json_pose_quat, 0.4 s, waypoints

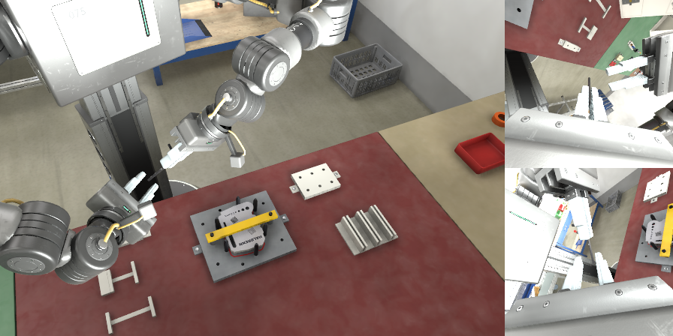R 447 -127 293, -57 74 -36, 74 28 -61, 24. L 431 -61 300, -34 -66 -67, 16 -75 65, 5. Camera 914 -245 911, -47 40 -79, 63 78 2
{"right": {"position": [0.447, -0.127, 0.293], "rotation": [0.564, -0.599, -0.566, -0.054], "gripper": 0.024}, "left": {"position": [0.431, -0.061, 0.300], "rotation": [0.357, 0.915, 0.012, -0.189], "gripper": 0.005}}

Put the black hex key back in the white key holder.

{"right": {"position": [0.428, -0.093, 0.280], "rotation": [0.564, -0.600, -0.565, -0.056]}, "left": {"position": [0.431, -0.062, 0.301], "rotation": [0.356, 0.915, 0.011, -0.189], "gripper": 0.000}}
